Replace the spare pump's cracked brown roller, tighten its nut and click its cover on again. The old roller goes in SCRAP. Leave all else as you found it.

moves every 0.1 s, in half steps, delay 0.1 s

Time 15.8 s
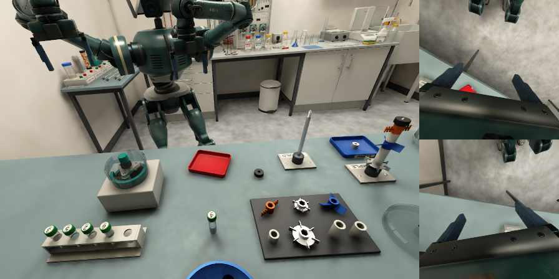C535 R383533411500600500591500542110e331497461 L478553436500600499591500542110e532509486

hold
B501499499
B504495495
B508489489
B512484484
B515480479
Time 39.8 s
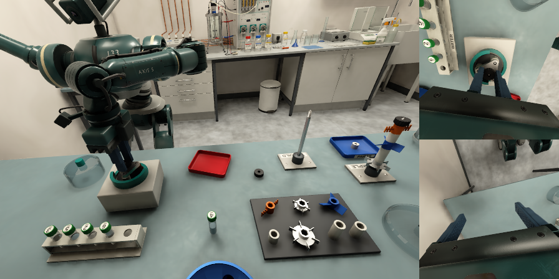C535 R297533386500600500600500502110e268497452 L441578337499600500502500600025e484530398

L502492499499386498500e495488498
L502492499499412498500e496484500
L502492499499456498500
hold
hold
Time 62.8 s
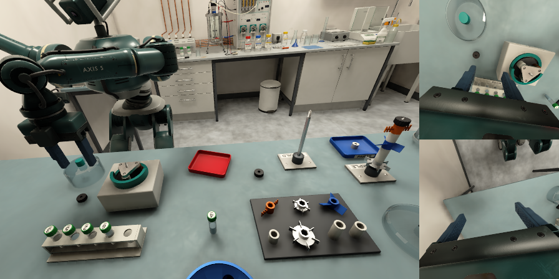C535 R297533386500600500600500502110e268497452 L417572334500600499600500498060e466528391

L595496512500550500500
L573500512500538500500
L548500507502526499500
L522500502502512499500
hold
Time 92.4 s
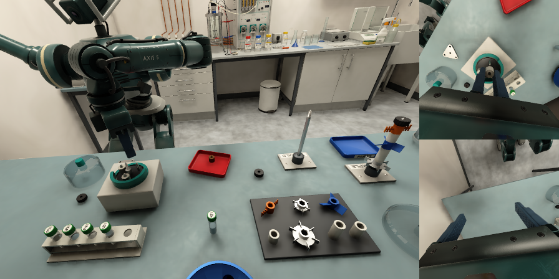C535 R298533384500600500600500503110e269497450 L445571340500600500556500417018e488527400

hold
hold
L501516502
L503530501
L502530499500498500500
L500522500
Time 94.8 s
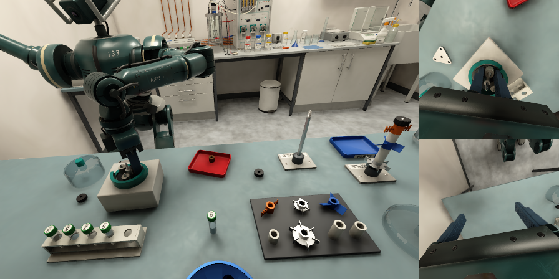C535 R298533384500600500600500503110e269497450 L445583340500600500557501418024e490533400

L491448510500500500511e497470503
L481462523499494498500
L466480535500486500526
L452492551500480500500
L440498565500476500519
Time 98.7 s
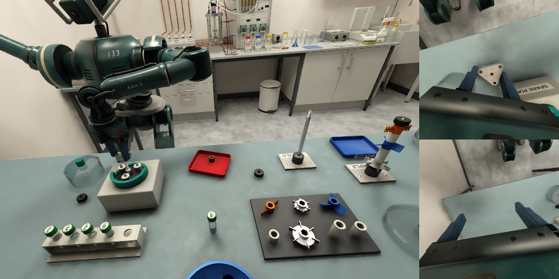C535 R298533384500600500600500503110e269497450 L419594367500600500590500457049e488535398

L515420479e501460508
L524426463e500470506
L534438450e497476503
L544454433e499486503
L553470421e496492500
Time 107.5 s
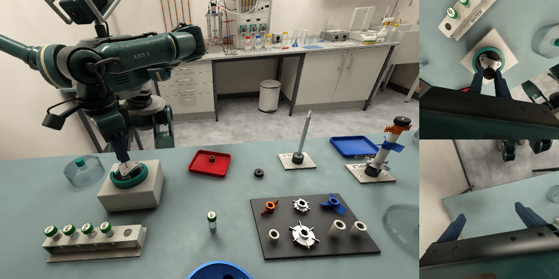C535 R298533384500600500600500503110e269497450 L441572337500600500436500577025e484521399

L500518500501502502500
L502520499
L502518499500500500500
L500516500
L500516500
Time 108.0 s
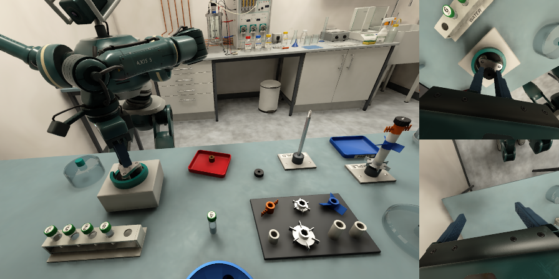C535 R298533384500600500600500503110e269497450 L441576337500600500437500577025e484523398

hold
L500504500
hold
hold
L499502498500546500500
L499504498500594500500e499504498
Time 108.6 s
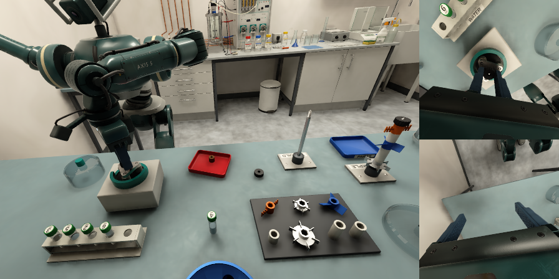C535 R298533384500600500600500503110e269497450 L441578337500600500436500577025e485524398

L499504498500612500500
L499504498500614500500
L499504498501614502500
L499504498501614502500e499506498
L500504500501614502500
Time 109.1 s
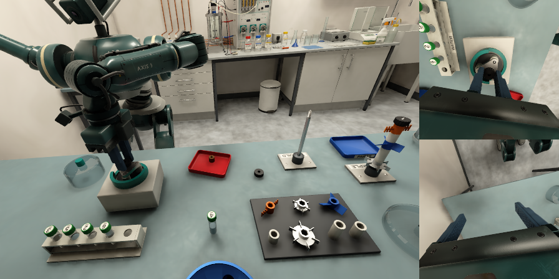C535 R298533384500600500600500503110e269497450 L441578337500600500528500596025e485526398

L500504500500612500500
L500504500500614500500e499506496
L500504500501614502500
L500504500501612502500
L500504500500614500500e499506496
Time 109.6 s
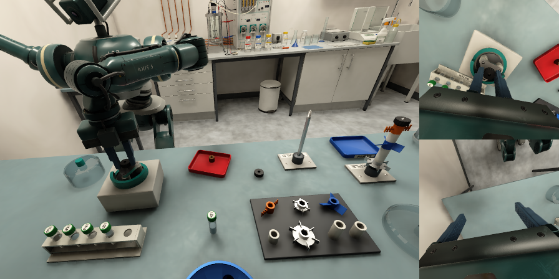C535 R298533384500600500600500503110e269497450 L441578337500600500597500522025e485528397

L500504500500614500500
L500504500501614502500
L500504500501612502500e499504498
L500504500501612502500
L500504500500614500500
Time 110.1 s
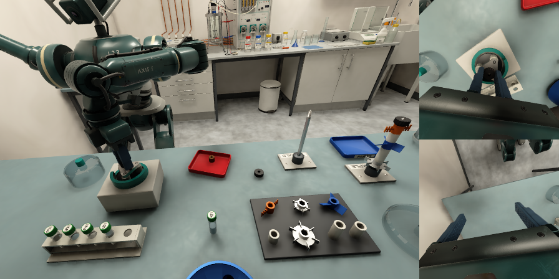C535 R298533384500600500600500503110e269497450 L441578337500600500567500426025e485529397

L502504499501614502500
L502504499501614502500e499504496
L502504499500614500500
L502504499500614500500
L502504499500612500500e499502498
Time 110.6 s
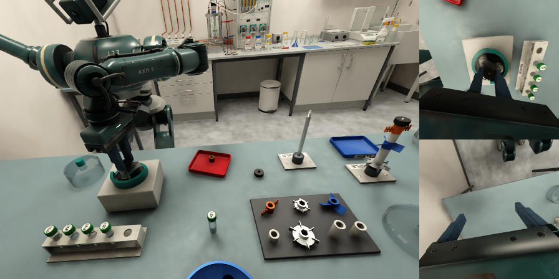C535 R298533384500600500600500503110e269497450 L441578337500600500468499405025e485531397

L501504497500614500500
L501504497500614500500
L501504497500612500500
L501504497500614500500e500502500
L499504498500614500500
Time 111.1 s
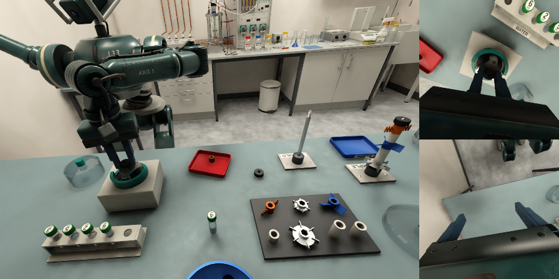C535 R298533384500600500600500503110e269497450 L441578337500600500402500481025e485533397

L499504498500606500500
L499504498500568500500
hold
L499504498500504500500
hold
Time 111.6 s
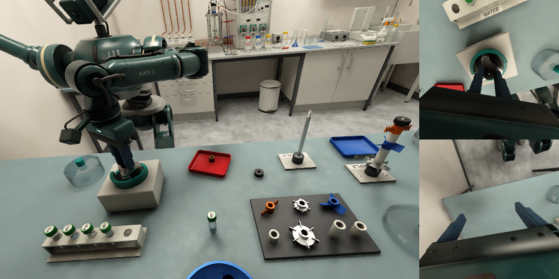C535 R298533384500600500600500503110e269497450 L441578337500600500414500550025e485533397

L499504498500500500510
hold
hold
hold
L500498500500492500500
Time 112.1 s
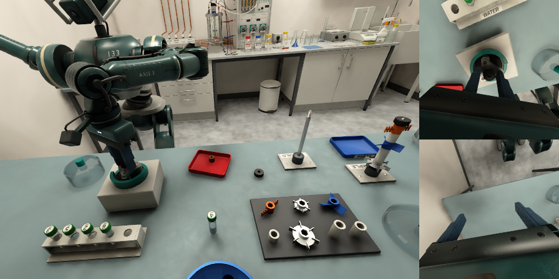C535 R298533384500600500600500503110e269497450 L441579337500600500414500551035e485534397

L500498500500454500500e501490502
L500496500500412500500
L500496500502390499500
L500500500502386499500e498492501
L500502500499386498500
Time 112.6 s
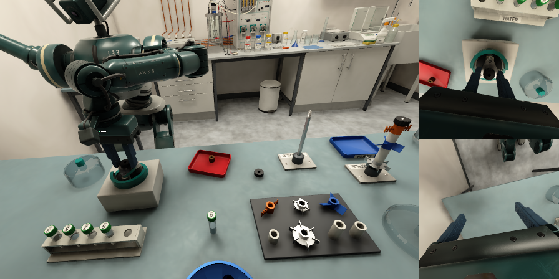C535 R298533384500600500600500503110e269497450 L441578337500600500400500498035e485532397

L500498500499388498500
L500500500500388500500
L500502500500388500500e500496500
L500500500500388500500
L500498500499386498500
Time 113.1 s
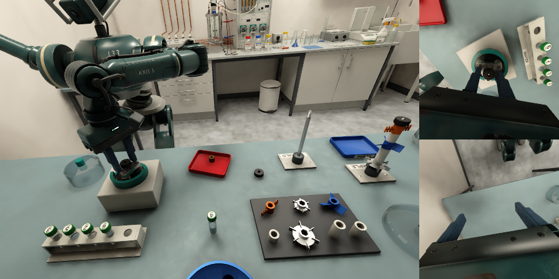C535 R298533384500600500600500503110e269497450 L441578337500600500453500412035e485531397

L500500500502388499500e498492501
L500500500500388500500
L500500500499386498500
L500500500500388500500e497492499
L500500500500388500500
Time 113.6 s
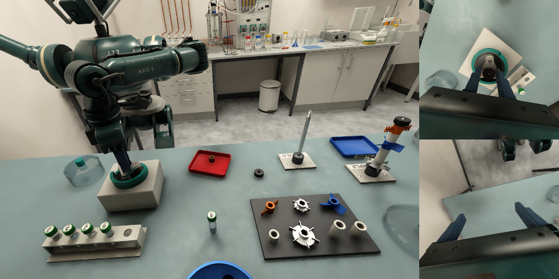C535 R298533384500600500600500503110e269497450 L441578337500600500554500416035e485530397

L500498500500386500500
L500500500500386500500
L500502500500388500500e497490499
L500502500500388500500
L500498500500388500500
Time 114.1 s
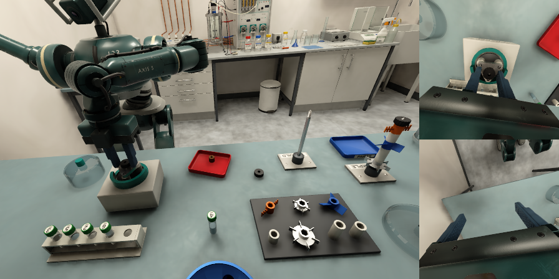C535 R298533384500600500600500503110e269497450 L441578337500600500600500506035e485528397

L500500500502386499500
L500500500502386499500e496490500
L500500500499388498500
L502498499499388498500
L500500500500388500500e498490501
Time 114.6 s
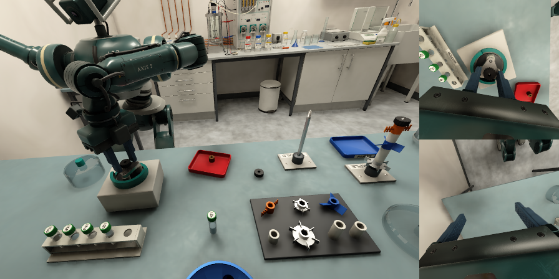C535 R298533384500600500600500503110e269497450 L441578337500600500543500590035e485526398

L500500500500388500500
L500500500499386498500
L500500500499394498500
L500500500500434500500
Le498492501
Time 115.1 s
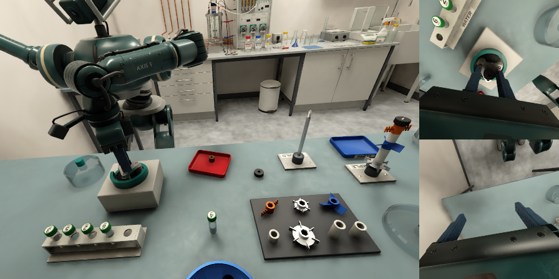C535 R298533384500600500600500503110e269497450 L441578337500600500445500584035e484525398

hold
hold
L500502500500500500478
hold
L500500500
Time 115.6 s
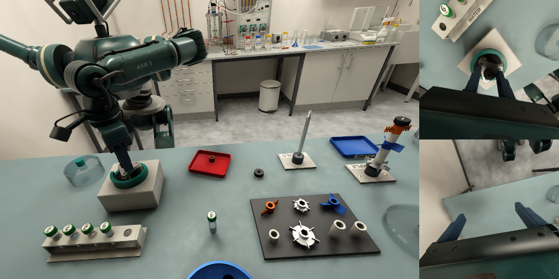C535 R298533384500600500600500503110e269497450 L441578337500600500436500577033e484524398

hold
L502500499500508500500
L502500499500548500500
L502502499500588500500
L502502499500608500500e502506499
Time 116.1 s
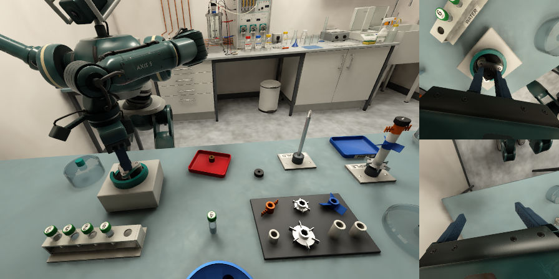C535 R298533384500600500600500503110e269497450 L441578337500600500449500586025e484524398

L502502499500612500500
L502502499500612500500
L502502499501614502500
L502502499501612502500e503506501
L501502497501612502500
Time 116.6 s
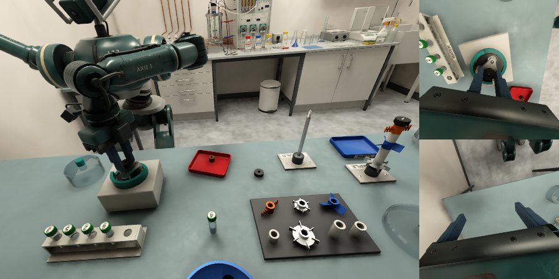C535 R298533384500600500600500503110e269497450 L441578337500600500548500588025e485527397

L501502497501612502500
L501502497501614502500e500502500
L501502497501614502500
L501502497499612503500
L499502498499612503500
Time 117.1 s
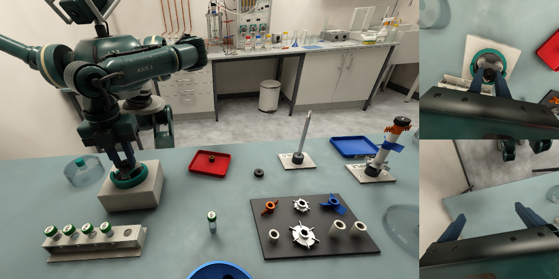C535 R298533384500600500600500503110e269497450 L441578337500600500600500501025e485528397

L499502498499614503500e502504499
L499502498501614502500
L499502498501612502500
L499502498501612502500
L499502498501614502500e500502500
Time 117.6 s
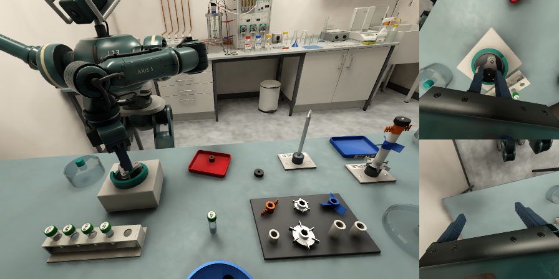C535 R298533384500600500600500503110e269497450 L441578337501600500550499413025e485530397

L499502498501614504500
L499502498503612501500
L499502498501614502500e499504498
L499502498501614502500
L500502500500614500500
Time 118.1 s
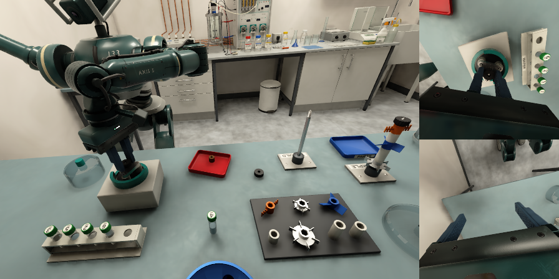C535 R298533384500600500600500503110e269497450 L441578337500600500449500414025e485531397

L500502500500612500500e500502500
L500502500500612500500
L500502500500614500500
L500502500501614502500e499504498
L500502500501604502500
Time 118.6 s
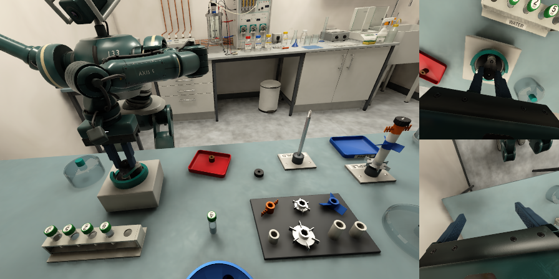C535 R298533384500600500600500503110e269497450 L441578337500600500400500503025e485533397

L500500500500566500500
hold
L500500500500504500500
hold
L500500500500500500510
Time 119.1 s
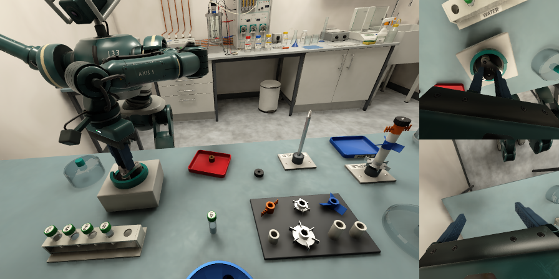C535 R298533384500600500600500503110e269497450 L441578337500600500414500551025e485533397

L500500500500500500509
hold
hold
L500500500500492500500
L500500500500454500500
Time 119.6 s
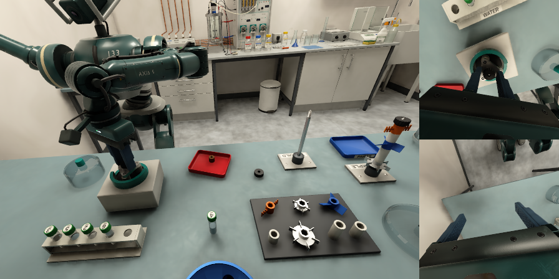C535 R298533384500600500600500503110e269497450 L441578337500600500414500550034e485533397

L500500500500410500500e501494502
L500500500500390500500
L500498500500388500500
L500500500500388500500e501494502
L500500500502388499500
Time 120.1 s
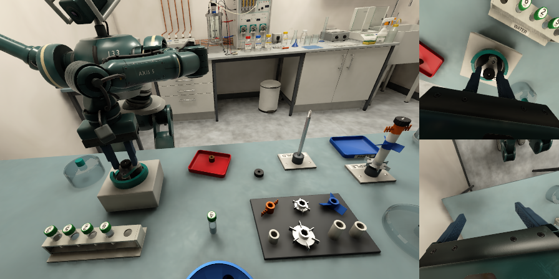C535 R298533384500600500600500503110e269497450 L441578337500600500406500466034e485532397

L500498500500388500500
L500500500500388500500e500494500
L500500500500388500500
L500500500499388498500
L500502500501386497500e498496501
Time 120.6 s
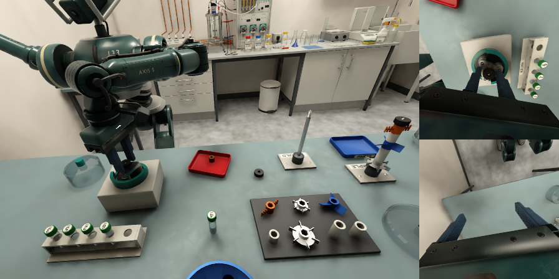C535 R298533384500600500600500503110e269497450 L441578337500600500482500402034e485531397

L500500500502386499500
L500498500500388500500e497492499
L500500500500386500500
L500500500500386500500
L500500500500388500500e497490499
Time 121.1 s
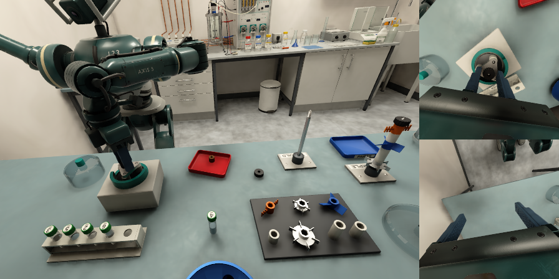C535 R298533384500600500600500503110e269497450 L441578337500600500578500437034e485530397

L500500500499388498500
L500500500499386498500
L500500500500388500500
L500500500500388500500e498490501
L500500500500386500500
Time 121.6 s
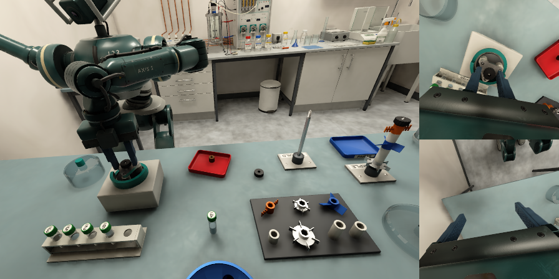C535 R298533384500600500600500503110e269497450 L441578337500600500593500536034e485529397

L500500500500386500500
L502500499500386500500e497492499
L502500499500386500500
L500498500499388498500
L500500500501388497500e496490501
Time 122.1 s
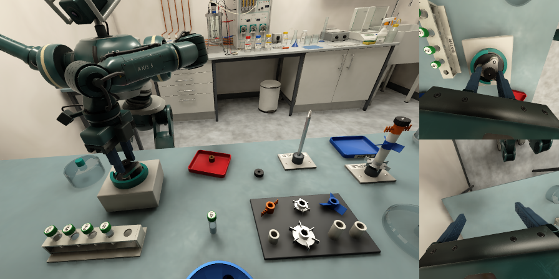C535 R298533384500600500600500503110e269497450 L441578337500600500513500599034e485526398

L500500500500386500500
L500500500500394500500
L500500500500434500500
hold
hold
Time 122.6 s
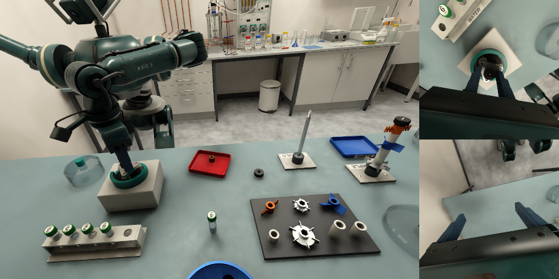C535 R298533384500600500600500503110e269497450 L441578337500600500436500577034e484525398

L500500500500500500500
hold
L500500500500500500479
hold
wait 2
L502500499500508500500
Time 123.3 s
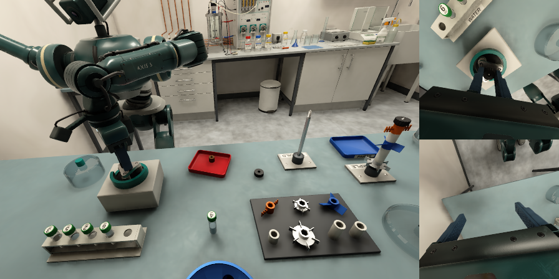C535 R298533384500600500600500503110e269497450 L441578337500600500436500577025e484525398

L502502499500548500500e500498500
L502502499500588500500
L502502499500608500500
L502502499500614500500e502508499
L502502499501614502500
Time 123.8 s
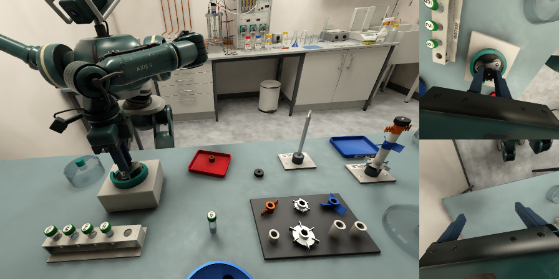C535 R298533384500600500600500503110e269497450 L441578337500600500497500600025e484526398

L502502499501612502500
L502502499501612502500e503506501
L501502497501612502500
L501502497501614502500
L501502497499612503500e503502501
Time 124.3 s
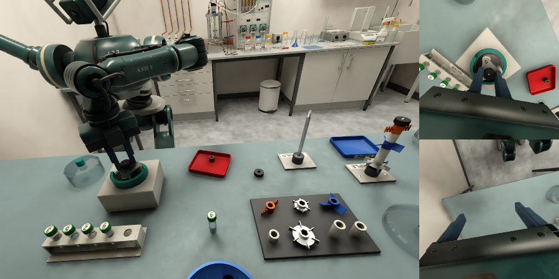C535 R298533384500600500600500503110e269497450 L441578337500600501586500551025e485527397

L501502497499612503500
L501502497499614503500
L499502498499612503500
L499502498501612502500e500502500
L499502498501614502500
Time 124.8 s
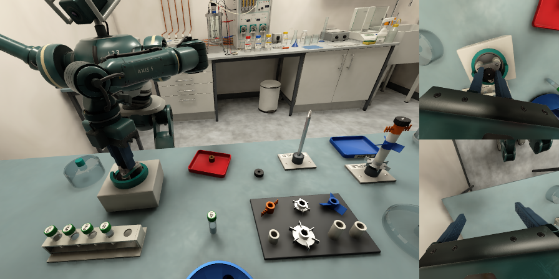C535 R298533384500600500600500503110e269497450 L441578337500600500587500451025e485529397

L499502498501614502500
L499502498501612502500
L499502498501612502500e499504498
L499502498501614502500
L499502498501614502500
